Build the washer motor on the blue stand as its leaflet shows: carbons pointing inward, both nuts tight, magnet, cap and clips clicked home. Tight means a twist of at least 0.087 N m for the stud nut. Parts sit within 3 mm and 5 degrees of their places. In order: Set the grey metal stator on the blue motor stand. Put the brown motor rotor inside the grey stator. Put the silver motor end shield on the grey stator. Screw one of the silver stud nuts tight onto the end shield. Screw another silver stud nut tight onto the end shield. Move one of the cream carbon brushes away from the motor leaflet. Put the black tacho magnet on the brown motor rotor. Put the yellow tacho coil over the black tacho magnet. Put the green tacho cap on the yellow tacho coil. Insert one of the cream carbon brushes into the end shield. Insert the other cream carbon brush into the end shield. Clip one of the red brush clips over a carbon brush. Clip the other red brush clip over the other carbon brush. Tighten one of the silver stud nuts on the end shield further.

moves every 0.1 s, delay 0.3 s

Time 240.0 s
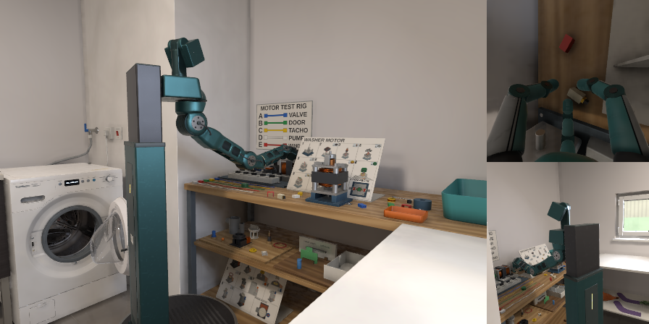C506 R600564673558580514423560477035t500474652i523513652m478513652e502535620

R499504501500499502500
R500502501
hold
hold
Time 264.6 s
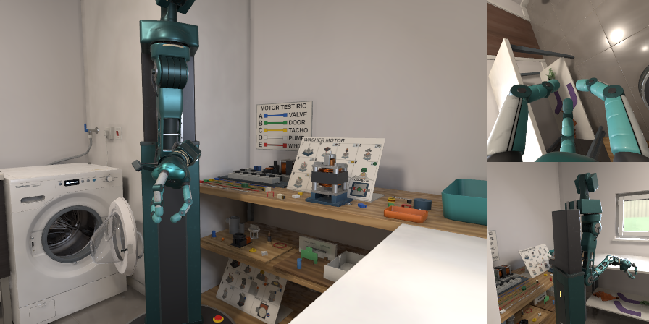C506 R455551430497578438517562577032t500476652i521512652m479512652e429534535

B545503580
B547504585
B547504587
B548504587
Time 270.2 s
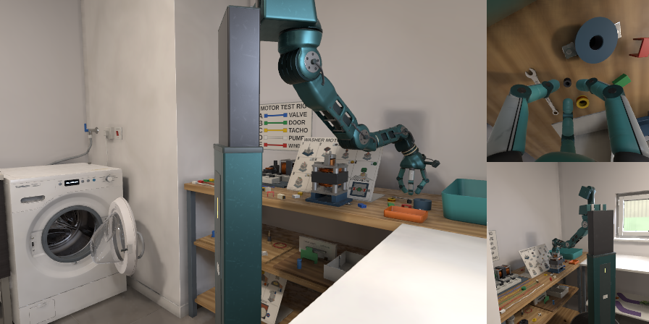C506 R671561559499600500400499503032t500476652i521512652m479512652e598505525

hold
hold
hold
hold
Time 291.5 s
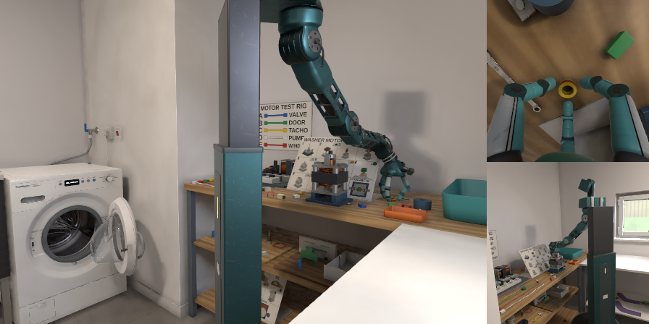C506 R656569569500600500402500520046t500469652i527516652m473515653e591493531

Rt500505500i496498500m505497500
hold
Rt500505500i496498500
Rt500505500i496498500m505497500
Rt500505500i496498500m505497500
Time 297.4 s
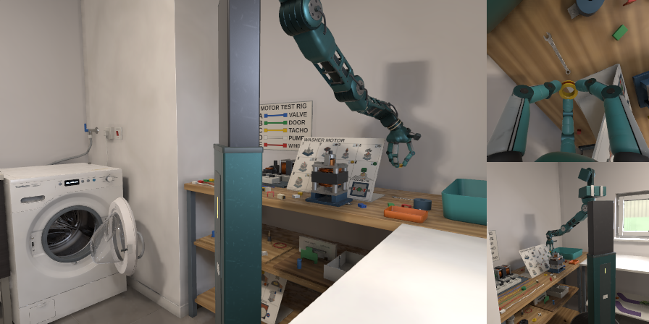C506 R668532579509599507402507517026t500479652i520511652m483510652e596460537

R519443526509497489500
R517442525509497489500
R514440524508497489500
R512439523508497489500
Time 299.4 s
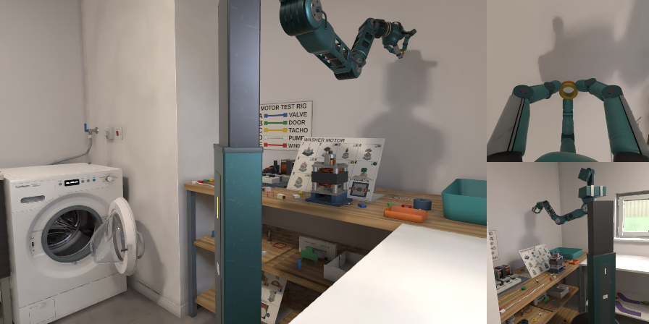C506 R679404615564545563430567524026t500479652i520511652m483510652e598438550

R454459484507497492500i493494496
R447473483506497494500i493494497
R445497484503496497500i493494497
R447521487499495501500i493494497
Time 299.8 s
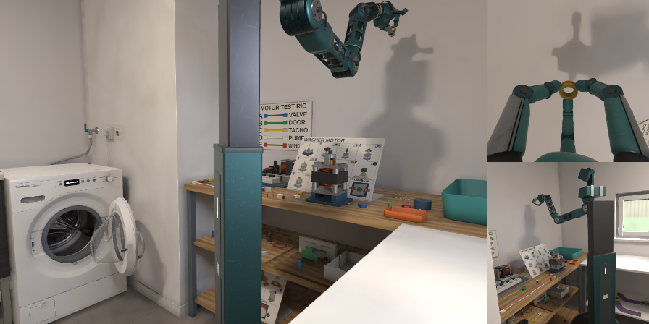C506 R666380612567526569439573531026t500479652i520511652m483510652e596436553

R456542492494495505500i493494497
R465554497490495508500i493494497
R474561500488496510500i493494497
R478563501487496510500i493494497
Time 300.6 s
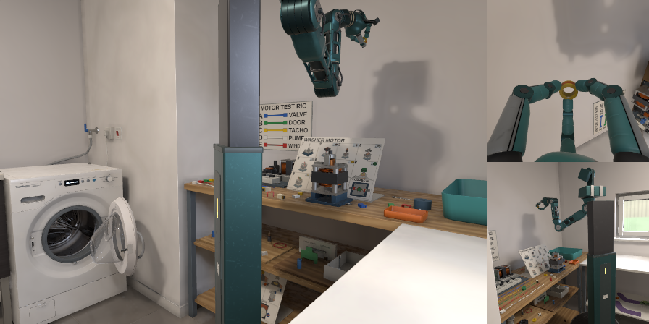C506 R631401604557538573431571517026t500479652i520511652m483510652e580457554

R483562493484498511500i493494496
R482562491484498511500i493494497
R481561489484498511500i493494497
R481561487484498511500i493494497
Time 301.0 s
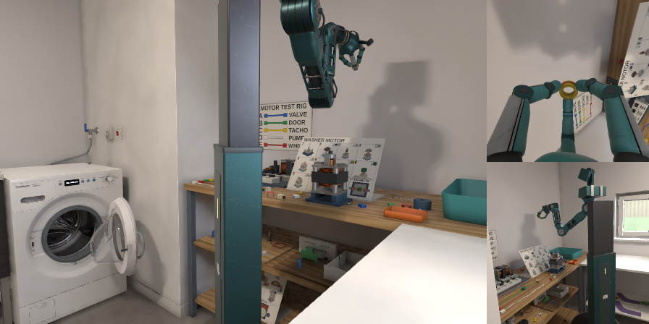C506 R623428603546560566421561499026t500479652i520511652m483510652e574467548

R480559483484498511500i493494497
R478558480483498511500i493494497
R477556478483498511500i493494497
R476555476483498511500i493494497
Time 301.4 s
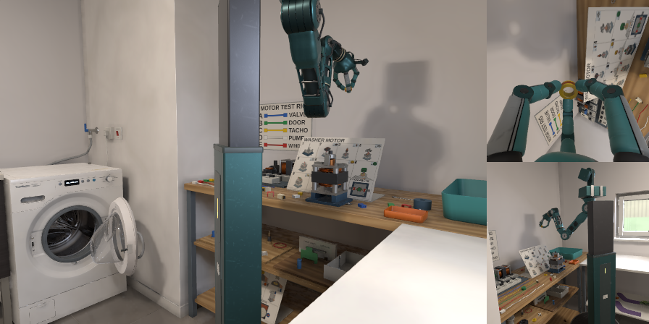C506 R615454598534579551413547485026t500479652i520511652m483510652e568477541

R475553473484498511500i493494497
R474552470484498510500i493494497
R474551468483498510500i493494497
R475549468484499510500i493494497
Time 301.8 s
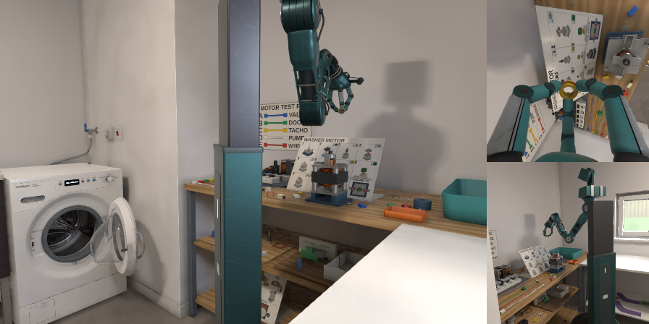C506 R605478588520593531408528473026t500479652i520511652m483510652e562484533

R480543473487499508500i493494497
R486537480491499505500i493494497
R492530489495499503500i493494497
R496524496i493494496
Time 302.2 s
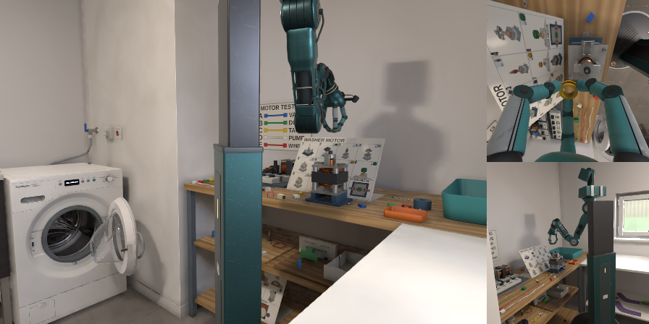C506 R594500575505599509406508467026t500479652i520511652m483510652e556491522

R499513499i493494496
Rt500507497i493494497
R500500500i493494497
Ri493494497
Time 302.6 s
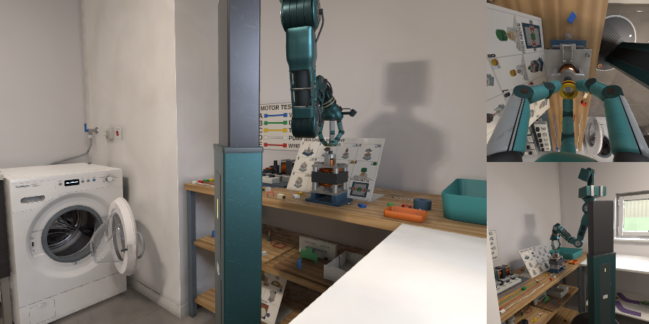C506 R590513569500600500406500465026t500479652i520511652m483510652e552494514

Ri493494496
Ri493494496
Ri493494496
Ri493494497
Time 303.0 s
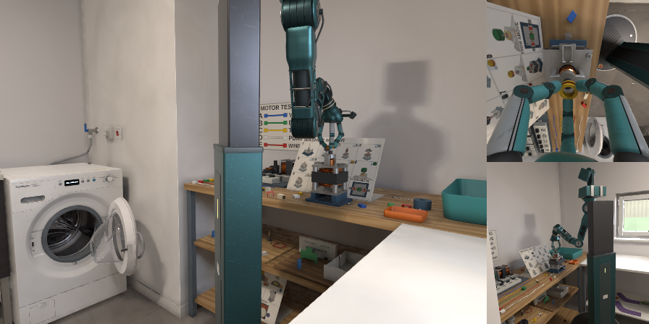C506 R590514569500600500406500465026t500479652i520511652m483510652e552495513

Ri493494497
Ri493494497
Ri493494497
Ri493494497
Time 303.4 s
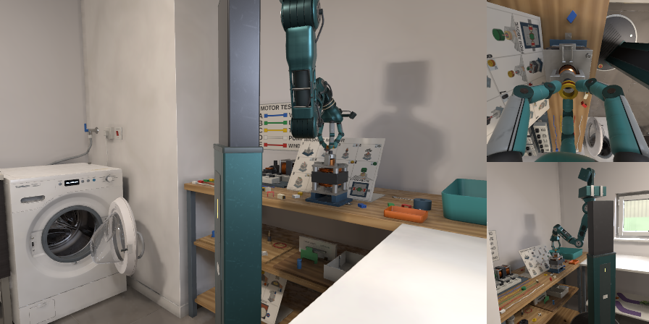C506 R590514569500600500406500465026t500479652i520511652m483510652e552495513

R501503500502500500500i493494497
R502505500504500500500i493494497
R502506500i493494497
R501505500i493494497
R500505500i493494497
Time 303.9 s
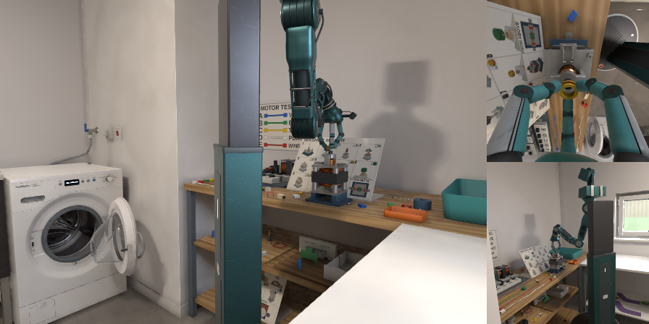C506 R590515569500600502406501465026t500479652i520512652m483510652e552495512

R500504500i493494497
R500505500i493494497
R500506500i493494497
R500507500i493494497
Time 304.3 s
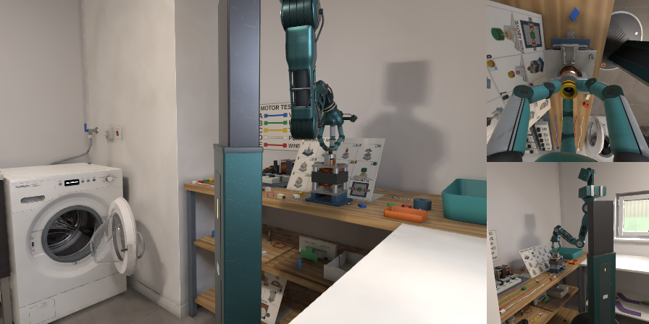C506 R590517569500600503406501465026t500479652i520512652m483510652e551495510

R500506500i493494497
R500504500i493494496
Ri493494496
Ri493494497
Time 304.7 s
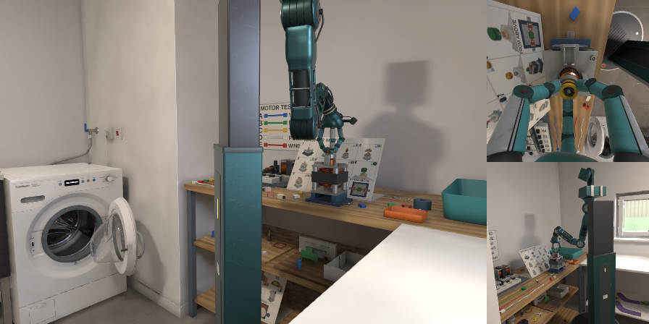C506 R590519569500600503406501465026t500479652i520512652m483510652e551496509

Ri493494497
Ri493494497
Ri493494497
Ri493494497
Ri493494497
Ri493494497
Rt500503499i496497499m503498499
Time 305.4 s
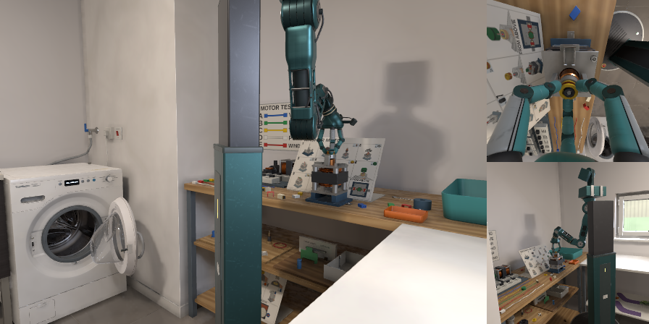C506 R590520569500600503406502465026t500479652i520511652m483510652e550496508

Rt500499500i499500500m501500500
Ri501500500m499500500
Rt500499500i502501500m499501500
Rt500498500i502501500m498501500
Rt500497500i503501500m497501500
Rt500495500i504502500m494503500
hold
Rt500497500i501501500
hold
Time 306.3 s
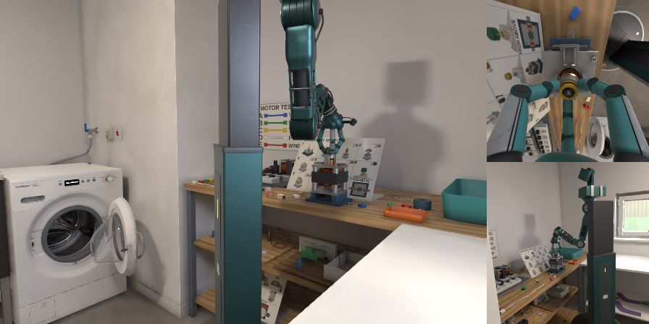C506 R590520569500600503406501465033t500475652i523513652m480512653e550496508

hold
hold
R500493500t500494500i505503501m495503500
R499486500t500493500i506503501m494503500
R499481501i505503500
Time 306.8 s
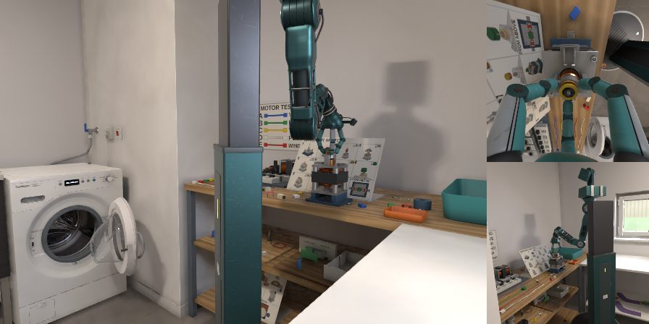C506 R590520569500600503406501465041t500472652i525514652m475514653e550496508

R499481503499499500500
R496486507498497501500
R493493512497496502500
R489499517495494503500
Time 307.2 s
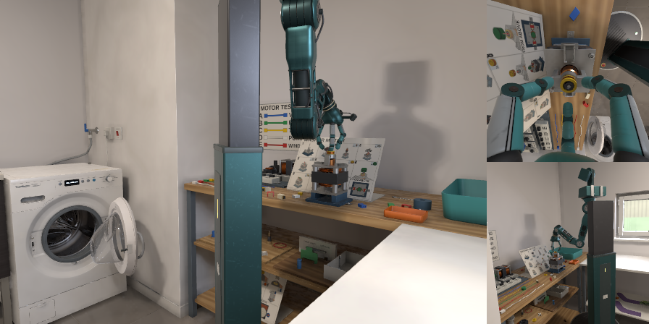C506 R590514569500600504406502465053t500465652i530517653m470517653e551495511

R485502521494492503500
R481505526493491503500
R478507529493489504500
R475506533493487503500
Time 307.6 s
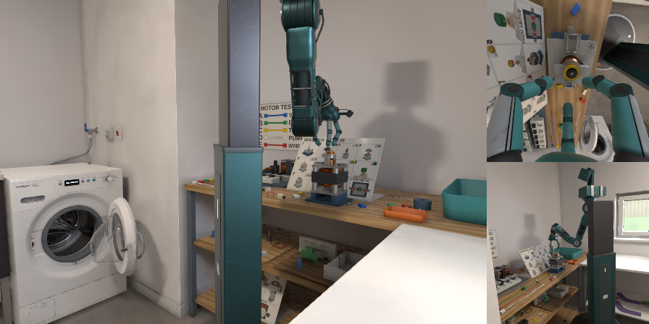C506 R586512574498600498409497459054t500465652i530517652m469518653e553493517

R473505537494486502500
R469503542496485501500
R467503545497483501500
R462502547499482500500
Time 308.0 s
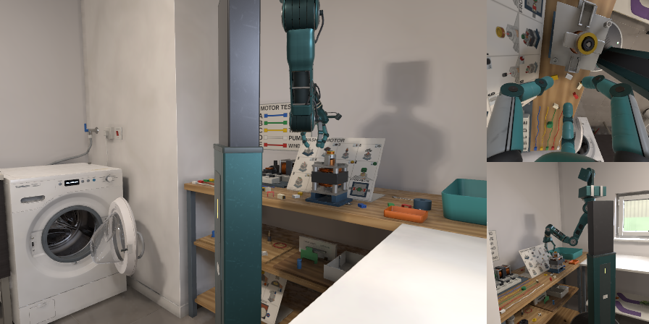C506 R577514586495599487417488445054t500465652i530517652m469518653e552489527

R459501548500481500500
R454499548502481500500
R452498546504481499500
R450497543505481499500
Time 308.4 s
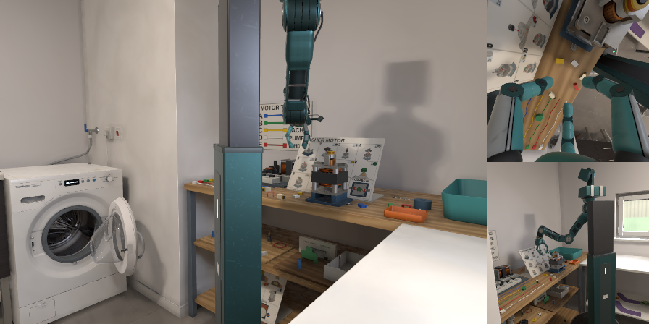C506 R562516605498598481433485427054t500465652i530517652m469518653e548482540

R449496542506481500500
R448495540508482501500
R447494538510482501500
R445492536511482502500
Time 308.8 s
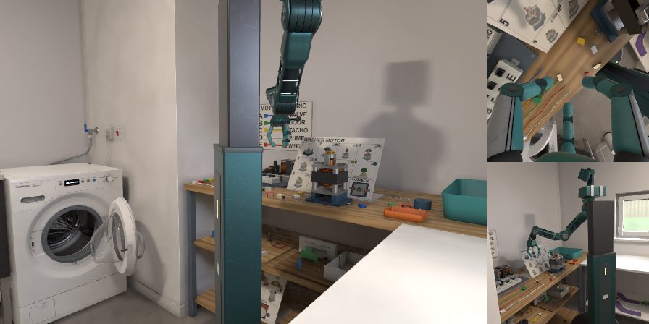C506 R542515624504599485456488411054t500465652i530517652m469518653e538472552

R445490533512483502500
R449490528511486502500
R454491522510488503500
R465492516508491503500
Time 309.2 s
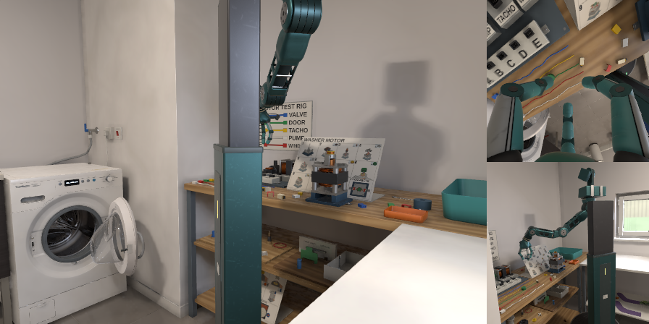C506 R520512639505600498480499402054t500465652i530517652m469518653e529463558

R476494510506493502500
R488496506
hold
hold
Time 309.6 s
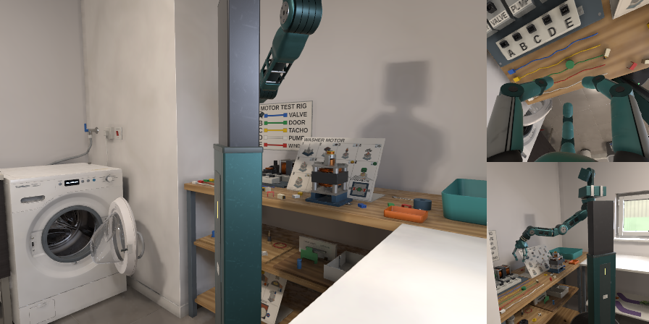C506 R502509648501599510496510401054t500465652i530517652m469518653e521456561

hold
hold
hold
R500503499
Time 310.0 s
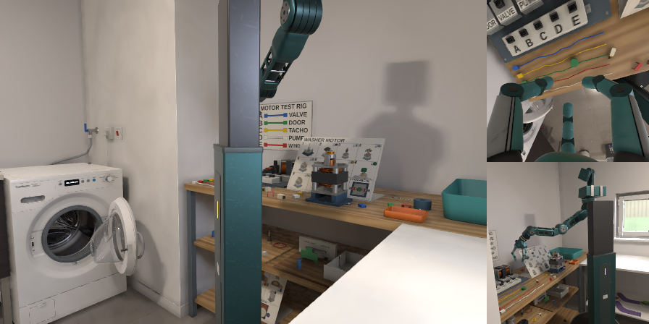C506 R500508649501599512498512401054t500465652i530517652m469518653e520455561

R500508500e500507500
R500514500e500514500
R500518500e500520500
R500522500e500522500
R500527500e500523500
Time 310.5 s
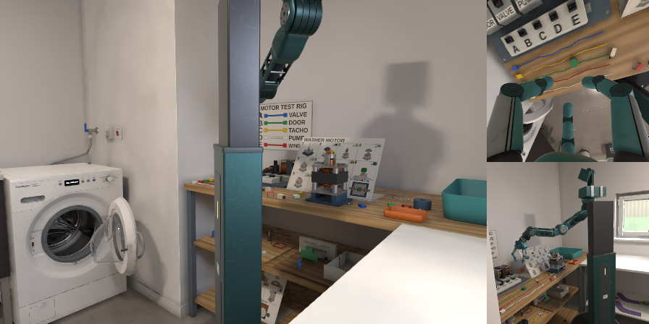C506 R500511649501599512498512401054t500465652i530517652m469518653e520456561

R500528500e500523500
R500524500e500523500
R500522500e500523500
R500523500e500523500
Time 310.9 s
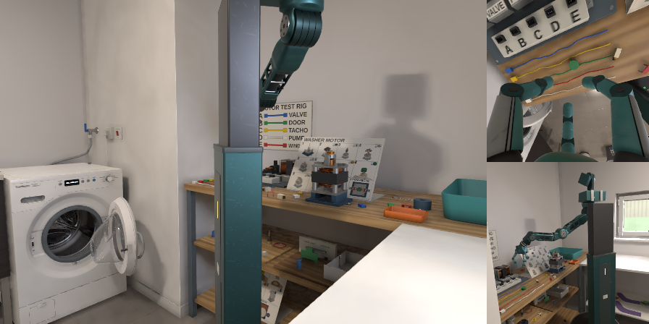C506 R500521649501599512498512401054t500465652i530517652m469518653e520465561

R500524499e500523500
R500521500e500522500
R500521500e500522500
R500522500e500522500
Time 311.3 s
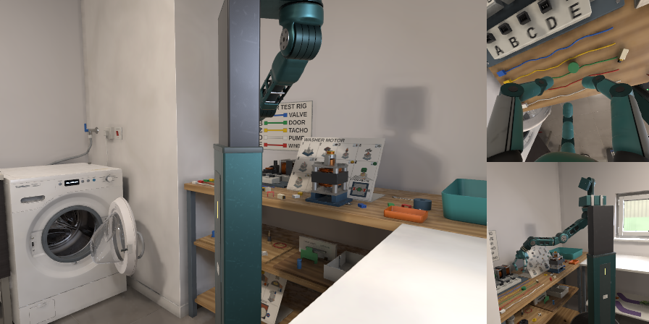C506 R500531649501599512498512401054t500465652i530517652m469518653e520474561

R500523499e500522500
R500520500e500521500
R500520500e500522500
R500521500e500523500
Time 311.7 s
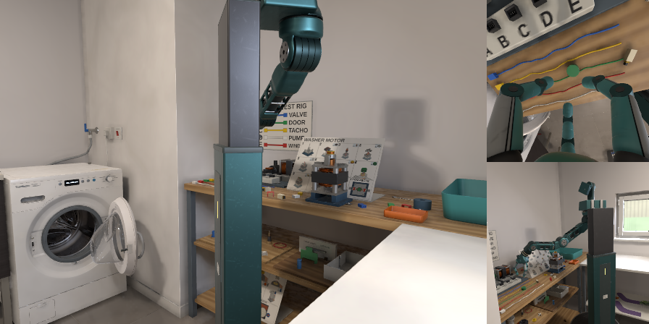C506 R500540649501599512498512401054t500465652i530517652m469518653e520484561

R500522500e500523500
R500522500e500523500
R500523500e500523500
R500523500e500523500
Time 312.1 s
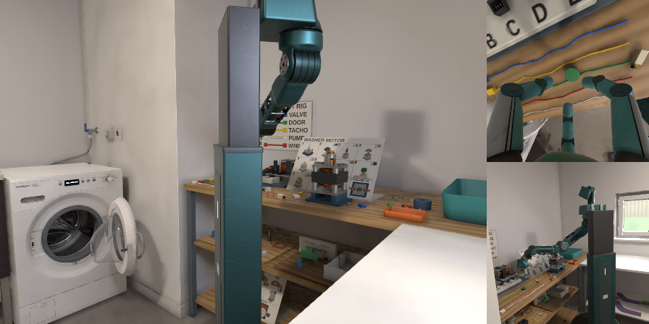C506 R500549649501599512498512401054t500465652i530517652m469518653e520493561

R500519500e500523500
R500513500e500520500
R500507499
hold
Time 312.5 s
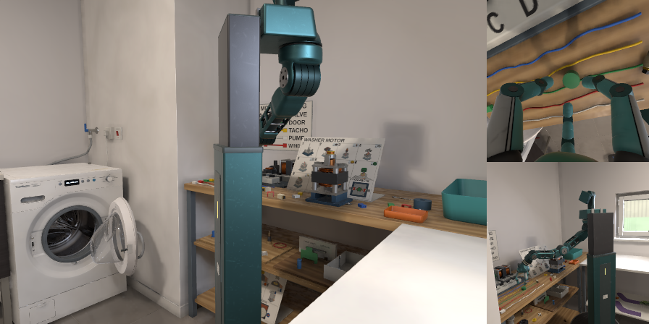C506 R500558649501599512498512401054t500465652i530517652m469518653e520502561

hold
hold
hold
hold
